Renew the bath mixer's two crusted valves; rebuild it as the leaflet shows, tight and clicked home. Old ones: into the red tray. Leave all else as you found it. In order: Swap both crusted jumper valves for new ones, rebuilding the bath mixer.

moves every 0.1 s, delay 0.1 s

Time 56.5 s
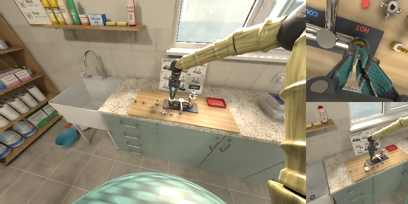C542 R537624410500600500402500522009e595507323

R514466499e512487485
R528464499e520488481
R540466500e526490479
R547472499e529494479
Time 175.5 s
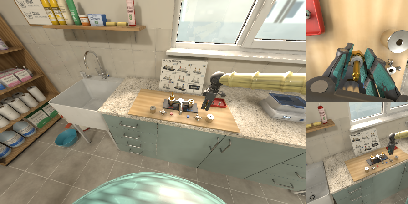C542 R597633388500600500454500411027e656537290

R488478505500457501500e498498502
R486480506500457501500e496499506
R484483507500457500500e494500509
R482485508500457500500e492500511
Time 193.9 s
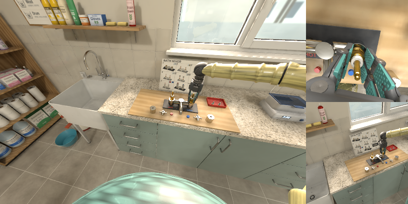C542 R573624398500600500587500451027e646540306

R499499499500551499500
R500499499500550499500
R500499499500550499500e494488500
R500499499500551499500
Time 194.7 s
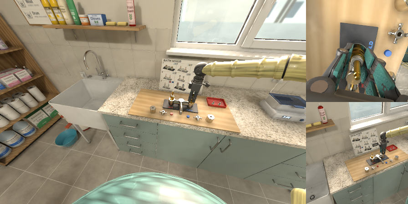C542 R573624398499600500453500412027e641530306

R500499499500553499500e490485501
R500499499499554499500
R500499499499553499500e488483501
R500499499500553499500
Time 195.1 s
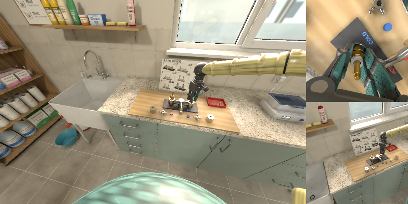C542 R573624399499600500404500473027e637523306

R500499499500553499500e486482501
R500499499499554499500
R500499499499553499500e483481501
R499498499500552499500
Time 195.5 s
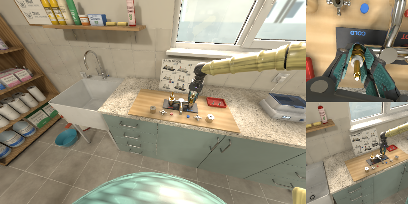C542 R573625399499600500414499552027e631516306

R499498499500553499500e480479501
R499498499499553499500
R500498499499553499500e476479502
R500498499499553499500e474479502
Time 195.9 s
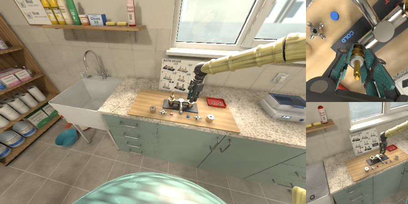C542 R573625399499600501477499597027e623507307

R500498499499553499500e471479502
R499498499499550499500e471480503
R500498499499532499500
hold
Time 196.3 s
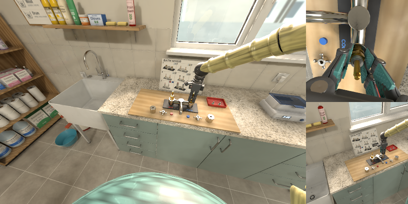C542 R573624398499600501552500585027e612498307

hold
hold
R500498499499500499518
hold
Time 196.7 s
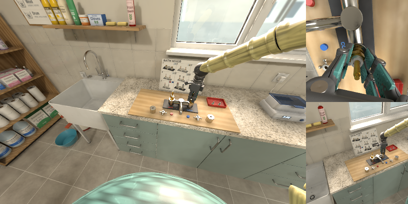C542 R573625398499600500561500579027e610497308

hold
R500499500500499500500
R499500500500488500500
R499500500500467500500e520514499
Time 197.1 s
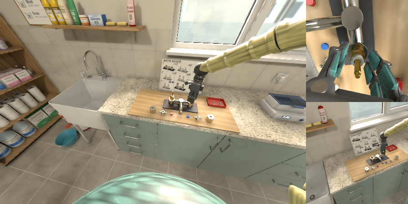C542 R573624398500600500561500580045e610497308

R500500500500453500500
R501501500500449501500e528522498
R499501500500448501500e527523499
R499500500500449500500e523522499
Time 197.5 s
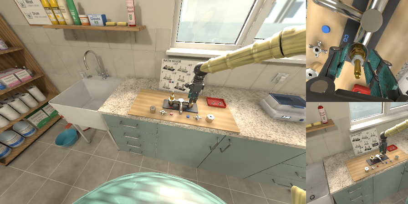C542 R573624398500600500503500600045e619504307

R499499500500448500500
R499500500499448500500e519521500
R499500500500448500500
R500501500500449501500e517519499
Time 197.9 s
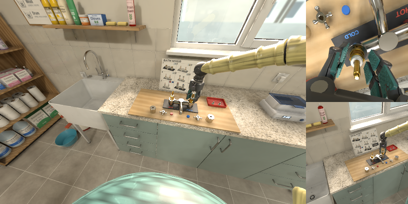C542 R573624398500600500432500573045e629513307

R500499500500449501500e515519499
R499500500500448500500e513518500
R499500500500448500500
R499500500499448500500e511517500
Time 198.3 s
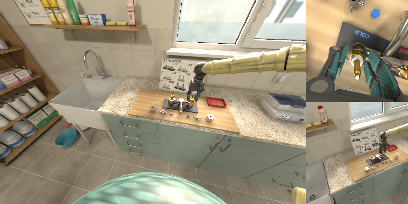C542 R573624399500600500400500504045e635521306

R500500500500448500500
R500501499500448500500e510516500
R499499500500460500500
R499500500500481500500
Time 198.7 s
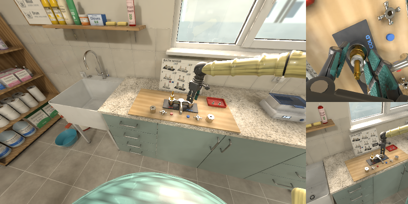C542 R573624398500600500427500431045e639528306

hold
hold
hold
R500500500500501500460
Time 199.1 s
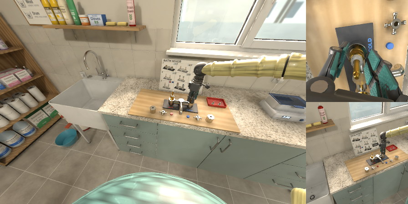C542 R573624398500600500440500420045e640529306

R499500500500500500460
R499499500500500500460
R500499499500500500471
hold
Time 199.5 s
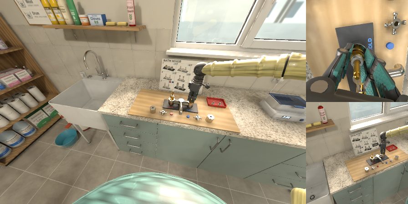C542 R573624398500600500440500420027e640529306

hold
R499499499500512500500
R499499499500533500500e496493500
R499499499500547500500
R499499499500551500500e491486500
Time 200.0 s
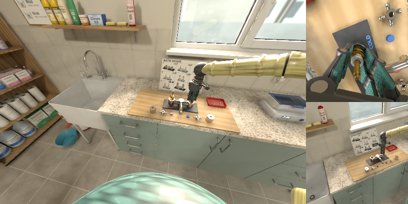C542 R573624398500600500418500443027e639527306

R499499499500552500500
R500499499500552499500e489484500
R500499499500552499500
R500499499500553499500e487482500
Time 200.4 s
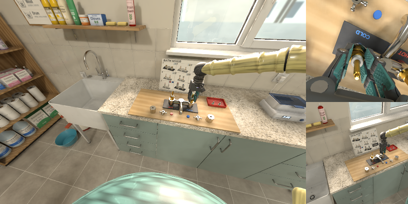C542 R573624398500600500401500517027e635521306

R500499499500552499500
R500499499500552499500e483481501
R500499499500552499500
R500499499500552499500e480480501
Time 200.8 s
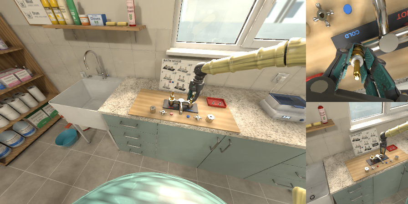C542 R573624398499600500443499582027e629513306

R500499499500552499500
R500499499499553499500e475478502
R500498499499549499500e476480502
R500498499499541499500
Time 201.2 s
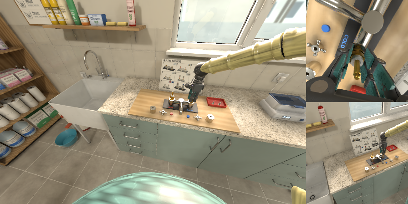C542 R573624399499600501517500599027e620504307

R500498499499533499500e480486502
R500498499499525499500
R500498499500517499500
hold
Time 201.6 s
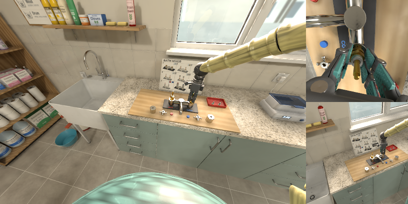C542 R573625398500600500556500583029e612499308

R500498499500504500500
hold
hold
R499498501500502500515
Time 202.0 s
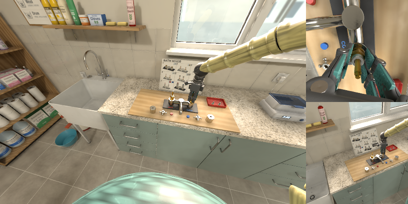C542 R573625398500600500559500580027e610498307

hold
hold
hold
hold
hold
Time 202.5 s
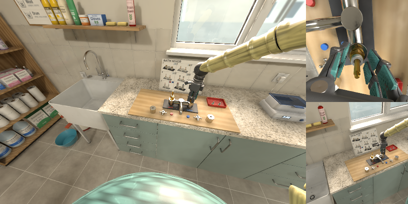C542 R573624398500600500561500579043e610497308

R500494499e503500497
R500487499e504497494
R500479500e502493492
R499472500e501490490
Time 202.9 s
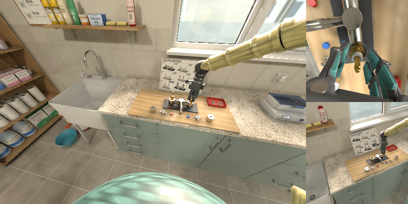C542 R573620398500600500561500579043e611497306

R499466500e501488487
R501462498500498500520e503487484
R509471488500488500500e516492479
R518484477499476500500e530500474
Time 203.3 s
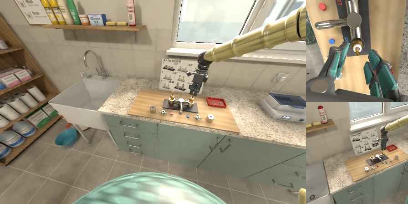C542 R574605397500600501558499581052e612491300

R525499471499466500500e539508474
R525510470499461500500e543515476
R523516471499459500500e542520478
R521520471499459500500e540523479
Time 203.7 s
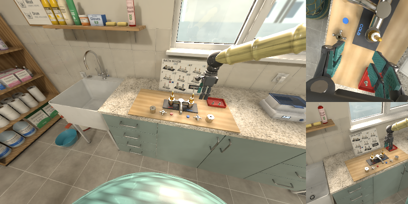C542 R584606385500600500509500600063e627494289

R521522473500459500500e537524481
R520524474500459501500e535526482
R518527476499459500500e531527484
R517528478499459500500e528528486
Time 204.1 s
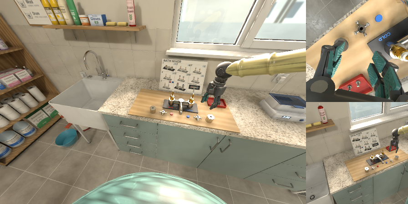C542 R593616373500600501449499586063e644505280

R514527482499460500500e525526489
R511525485500460500500e521524491
R508521489500464500500e515520494
R505516493500471500500e510515497
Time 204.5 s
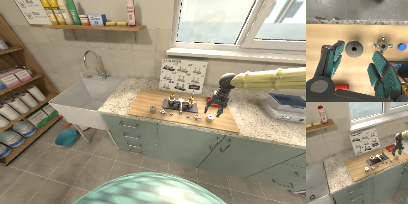C542 R599629366500600500407500536063e657518274

R502507497500483500500e505508499
Re501503500
hold
R499500500
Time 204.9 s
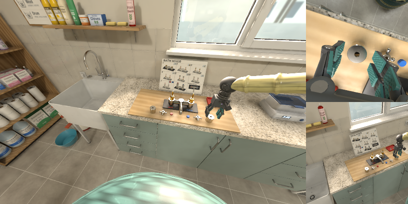C542 R600631365500600500402500521063e658520274

hold
hold
R499507500
R499515500
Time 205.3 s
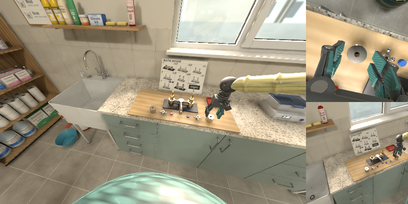C542 R600631365500600500402500522063e658520274

R500519500
R500517500e501507506
R500511499
R499505499
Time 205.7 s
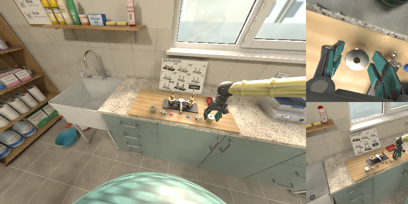C542 R600639365500600500402500522063e658523277

R499501500
hold
R500500500500500500460
R500500500500500500460
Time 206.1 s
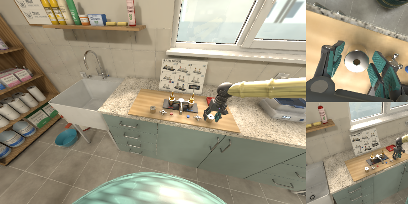C542 R600640365500600500402500522063e658523277

R499500500500500500460
R499499500500500500460
R499499500500500500490
R500499500500500499490
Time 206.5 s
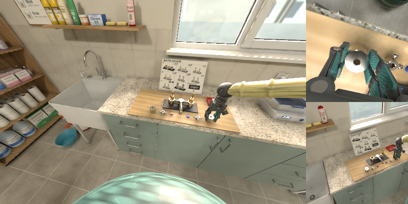C542 R600640365500600500402500522043e658523277

R500500500500500499490
hold
hold
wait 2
R499496500
